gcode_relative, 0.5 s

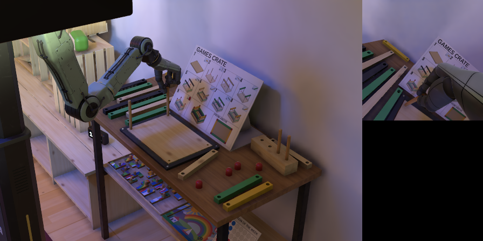R 629 123 143, 0 -3 -100, 100 -2 0, 0, tips 16 44 148, 27 61 150, 8 53 84, -13 50 74. Base. Camera -605 -1615 1289, 51 68 -52, 80 -60 0

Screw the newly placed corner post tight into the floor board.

M100 (thumb) 2.1 -10.0 1.2
M100 (index) -3.8 10.3 2.5
